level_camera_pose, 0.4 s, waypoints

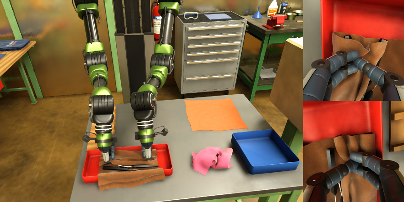R -196 679 641, 0 99 13, 0 -13 99, 0, tips 0 -1 141, 12 3 144, -12 3 144. L -43 677 650, -1 99 10, 13 10 -99, 0, tips 0 8 143, 12 -1 145, -12 2 144. Base. Camera 1560, -2 54 84, 100 4 0
R451670410500599513500487599000t500500500i500500500m500500500 L489669413499599510513510401000t500500500i500500500m500500500 B500500500

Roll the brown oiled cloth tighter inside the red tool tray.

Rt500511494i500489494m500488494 L489670413499599510513510401000t500482490i500515492m500512493
